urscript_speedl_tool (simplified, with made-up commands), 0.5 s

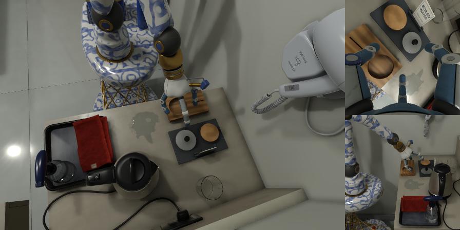R 122 581 251, 33 83 -45, -76 -5 -65, 106, tips 0 -62 146, 53 31 147, -52 30 147. Base. Camera 673, 13 92 37, 99 -14 0

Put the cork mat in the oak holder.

speedl(in_tool([0.053, -0.040, 0.038, 0.14, 0.17, -0.58]), a=5)
rq_move(57)
set_thumb([0.000, 0.000, 0.000])
set_index([0.000, 0.000, 0.000])
set_middle([0.000, 0.000, 0.000])
set_base([0.000, 0.000, 0.000])
